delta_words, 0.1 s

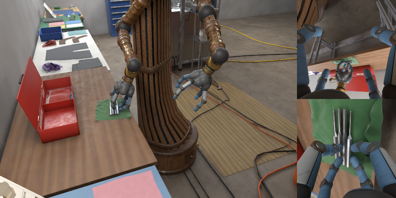R -215 719 1143, -41 91 -8, 76 30 -57, 34, tips 0 -26 179, 28 1 179, 0 27 179, -27 0 179. L 192 616 1057, -51 86 10, 45 37 -81, 160, tips 0 89 179, 90 0 179, 0 -90 179, -90 0 179. Base. Camera 1599, -2 51 86, 100 3 0

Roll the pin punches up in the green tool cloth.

R up 9 away 1 tipright 2 close 1t500500500i498498500m500500500r500500500 L right 0 close 1t500500500i501500499m500500500r500500499 B500500500
